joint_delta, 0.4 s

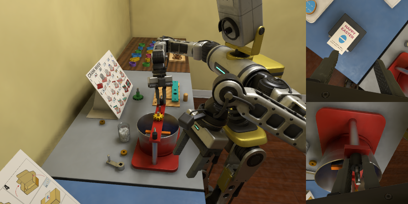R joints 84 56 -82 130 -85 75 -17, 333 -113 174, 0 35 -94, -100 0 0, 19. L joints 95 84 -68 114 91 -95 -140, 406 389 302, 38 -1 -93, 16 -99 7, 64. Torso joints 468. Base. Camera 567 745 705, -19 -84 -52, -98 22 0

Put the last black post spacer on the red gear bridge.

R500500500501499500500540 B500500500
